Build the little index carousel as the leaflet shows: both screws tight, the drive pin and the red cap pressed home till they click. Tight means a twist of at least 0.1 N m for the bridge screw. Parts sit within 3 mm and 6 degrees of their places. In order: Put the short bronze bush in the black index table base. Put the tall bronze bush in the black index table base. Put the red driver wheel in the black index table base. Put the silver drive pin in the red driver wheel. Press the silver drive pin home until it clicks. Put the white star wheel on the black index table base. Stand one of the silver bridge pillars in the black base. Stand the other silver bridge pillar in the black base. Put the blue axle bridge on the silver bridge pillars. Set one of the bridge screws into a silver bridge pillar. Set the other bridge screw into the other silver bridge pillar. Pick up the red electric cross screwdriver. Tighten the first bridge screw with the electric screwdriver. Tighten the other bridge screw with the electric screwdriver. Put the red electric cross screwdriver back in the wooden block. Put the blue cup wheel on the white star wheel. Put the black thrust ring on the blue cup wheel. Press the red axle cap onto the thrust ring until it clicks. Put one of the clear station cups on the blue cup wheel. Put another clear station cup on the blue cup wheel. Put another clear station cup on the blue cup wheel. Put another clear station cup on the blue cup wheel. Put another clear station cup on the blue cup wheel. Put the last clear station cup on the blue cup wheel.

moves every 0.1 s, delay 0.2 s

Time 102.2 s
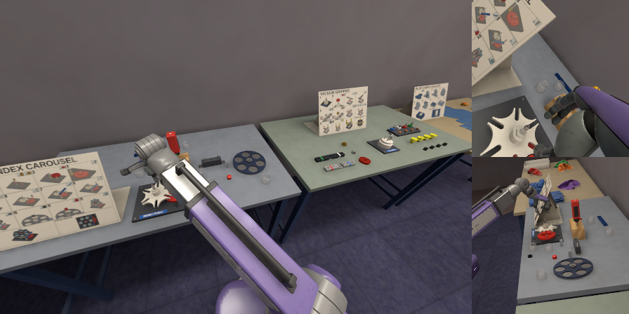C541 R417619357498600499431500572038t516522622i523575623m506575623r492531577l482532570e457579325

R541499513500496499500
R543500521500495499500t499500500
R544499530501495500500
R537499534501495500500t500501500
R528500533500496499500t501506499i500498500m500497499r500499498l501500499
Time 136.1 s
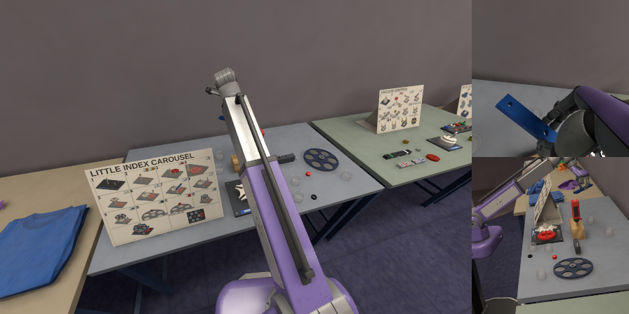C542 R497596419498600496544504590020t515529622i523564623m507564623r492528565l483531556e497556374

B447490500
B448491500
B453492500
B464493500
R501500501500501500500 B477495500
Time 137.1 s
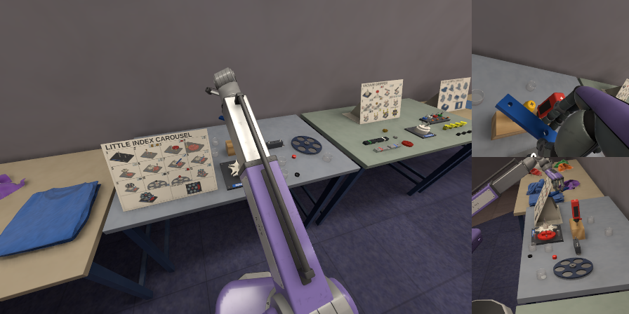C542 R499596420498600497546504589020t515529622i523564623m507564623r492528565l483531556e498557374

hold
hold
R504502497500502500500
R507507494500505500500
R513516490500510500500
R517523486500514500500
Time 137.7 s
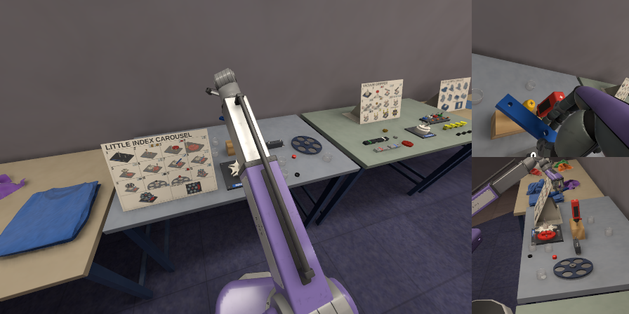C542 R500597420498600497548504588020t515529622i523564623m507564623r492528565l483531556e499557374

R521528484500518500500
R523529482500519500500
R524531482500519500500
R523531482499519500500
R523531482499520500500
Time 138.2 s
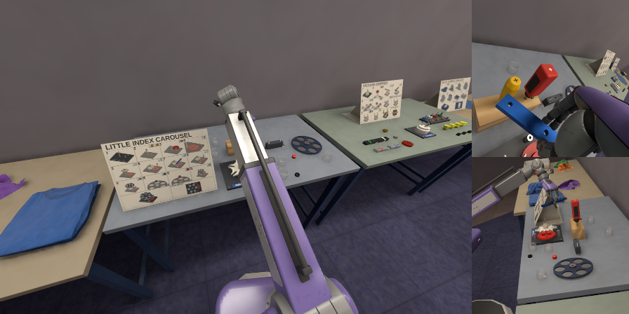C542 R510611412497600498570504571020t515529622i523564623m507564623r492528565l483531556e501568370

R523531481500520500500
R523531481500519499500
R523531482499519499500
R520535485499517500500
R516536488500513500500
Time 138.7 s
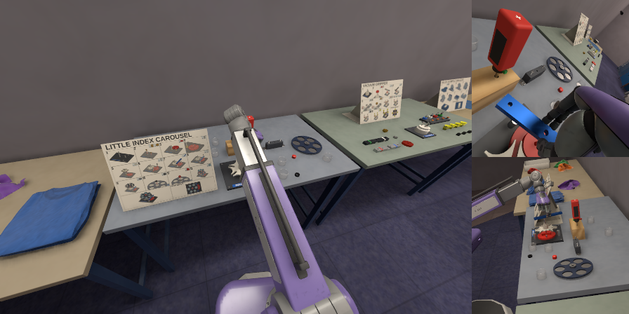C542 R521628403496600499590504542020t515529622i523564623m507564623r492528565l483531556e506583366

R510529492500508500500
R505519496
R501509499
hold
hold
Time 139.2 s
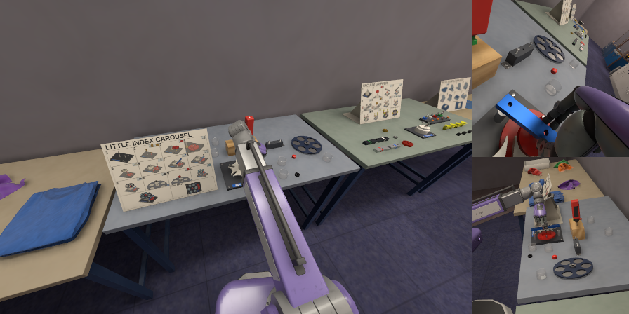C542 R526643399496600499596504527020t515529622i523564623m507564623r492528565l483531556e509597364

hold
R502500500
R502502500
R503504501500499500500
R502504500
R502504500
hold
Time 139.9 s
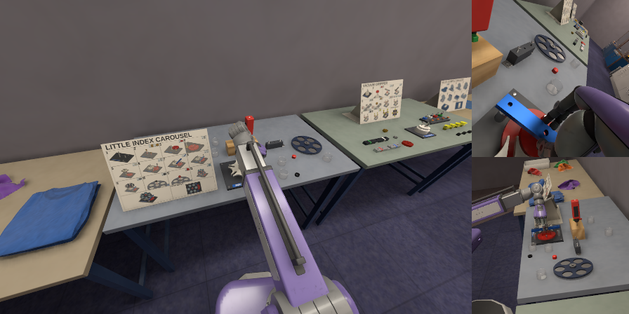C542 R527644399496600499596504527020t515529622i523564623m507564623r492528565l483531556e510598365

hold
R500499499
hold
hold
R501501500
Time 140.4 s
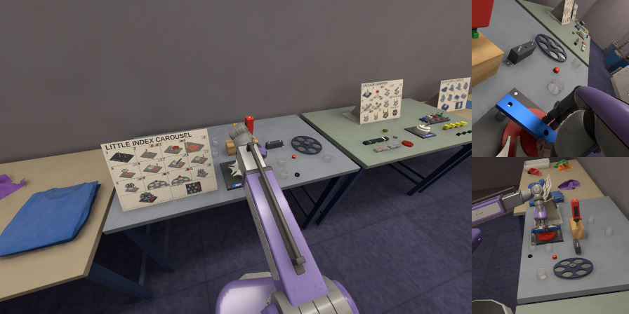C542 R527646399496600499596504528020t515529622i523564623m507564623r492528565l483531556e510599365

R501503500
R501505499
R501504499
R501502499
hold
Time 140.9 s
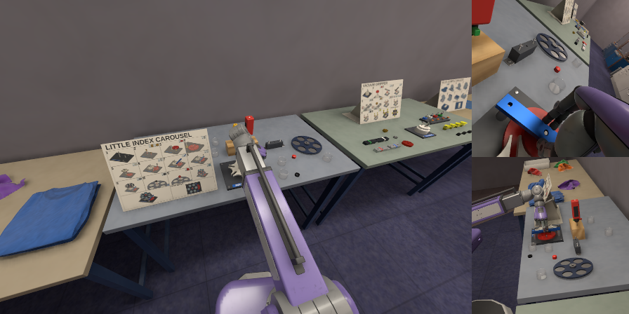C542 R527647399496600499596504528020t515529622i523564623m507564623r492528565l483531556e510601365

hold
hold
R501500500t501506499i500498500m499497499
Rt499500500i500499500m500499500r500500501
Rt500499500i500501500m500501500r500500501
Rr500500499
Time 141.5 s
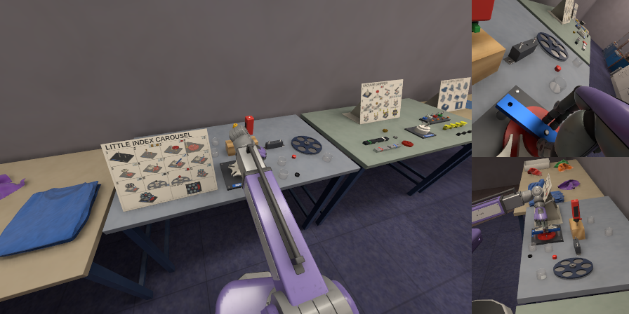C542 R527648399496600499596504528020t515529622i524564623m506564623r492528565l483531556e510602365

Rt500499500i500501500m500502500r500500499
Ri500501500
R501495499t500495500i500505500m500505500r500500501
R501491499t500495500i500507500m500507500r500501505l499501504
R501489499m500505500r500501506l499500506
R501489499t500499500r499503509l499500510
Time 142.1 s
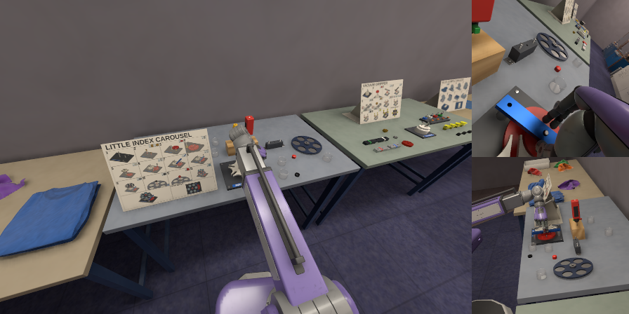C542 R527647399496600499596504528028t515525622i524568623m506569623r492528566l483531557e510601365

Rr499502507l499501507
R500497500r499502505l500501506
Rr500501503l500501505
hold
Rl500500502
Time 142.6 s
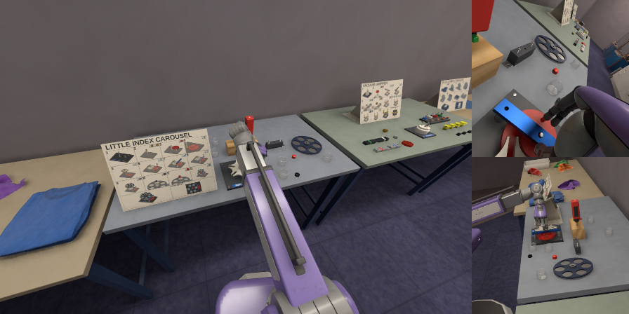C542 R527644399496600499596504528035t515523622i524573623m506572623r491531577l482532568e510598365

R501499499t500501500i500498500m500499500l500500501
R501497499
R503490502500499500500t500502500
R507481506500497500500t500501500
R514480514500493500500t500501500m500499500
R523486525500487500500
R529493533501483499500t500501500i500499500m500499500
